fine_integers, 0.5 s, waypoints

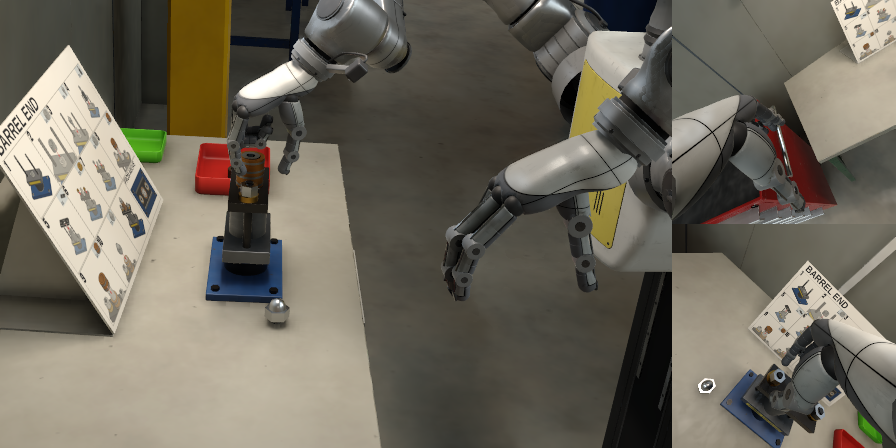R 610 19 200, 0 -1 -100, 100 8 0, 26, tips 14 21 134, 16 80 135, 7 47 80, -10 43 71. L 417 531 319, 0 0 -100, -100 0 0, 104, tips 9 10 133, 25 -112 135, 7 -113 135, -11 -113 131. Base. Camera 725 1292 750, -16 -88 -44, -99 13 8
61040,1871,20039,21304,23035,-140,2631,1374,2105,13394,1626,8047,13537,691,4665,8017,-1040,4346,7104,41723,53098,31934,22200,-22194,-9,10370,877,991,13309,2490,-11246,13485,651,-11257,13531,-1137,-11328,13127,0,0,0

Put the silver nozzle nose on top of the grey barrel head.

59111,9857,11123,17295,26232,-77,2483,1422,2177,13451,1642,7893,13590,691,4765,8017,-1140,4346,7104,41713,53099,31907,22193,-22188,-2,10370,877,991,13309,2490,-11246,13485,651,-11257,13531,-1137,-11328,13127,-4,6,1
